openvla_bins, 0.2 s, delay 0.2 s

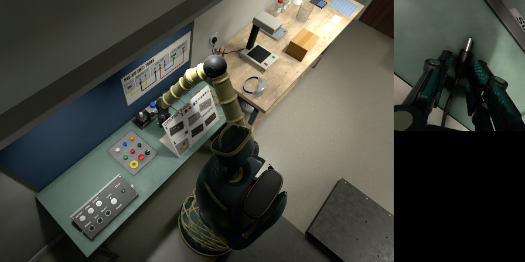R -232 -50 1827, -8 48 87, 22 -84 49, 31. Base. Camera 1603, 8 -49 -87

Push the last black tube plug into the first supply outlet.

128 128 129 128 128 128 0 128 128 128
